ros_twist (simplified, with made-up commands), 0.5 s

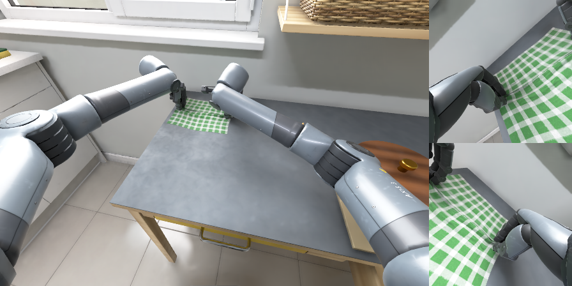R 727 -55 797, -1 0 -100, 99 -14 -1, 0, tips 17 32 123, 24 48 124, 6 46 123, -13 40 60. L 780 147 797, -1 0 -100, -96 28 1, 0, tips 17 -39 123, 24 -56 123, 6 -52 124, -13 -40 61. Base. Head 0 45. Camera 129 0 1219, 71 0 -71, 0 -100 0

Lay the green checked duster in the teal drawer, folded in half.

right_twist: {linear: {x: -0.009, y: 0.001, z: 0.065}, angular: {x: -0.02, y: -0.04, z: 0.00}}
right_gripper: {position: 0.000}
right_thumb: {thumb_x: 0.000, thumb_y: 0.000, thumb_z: 0.000}
right_index: {index_x: 0.000, index_y: 0.000, index_z: 0.000}
right_middle: {middle_x: 0.000, middle_y: 0.000, middle_z: 0.000}
right_ring: {ring_x: 0.000, ring_y: 0.002, ring_z: -0.003}
left_twist: {linear: {x: -0.016, y: 0.003, z: 0.067}, angular: {x: -0.02, y: -0.04, z: 0.03}}
left_gripper: {position: 0.000}
left_thumb: {thumb_x: 0.000, thumb_y: 0.000, thumb_z: 0.000}
left_index: {index_x: 0.000, index_y: 0.000, index_z: 0.000}
left_middle: {middle_x: 0.000, middle_y: 0.000, middle_z: 0.000}
left_ring: {ring_x: 0.000, ring_y: -0.002, ring_z: -0.004}
cmd_vel: {linear: {x: 0.000, y: 0.000}, angular: {z: 0.000}}
head: {pan: 0.00, tilt: 0.00}
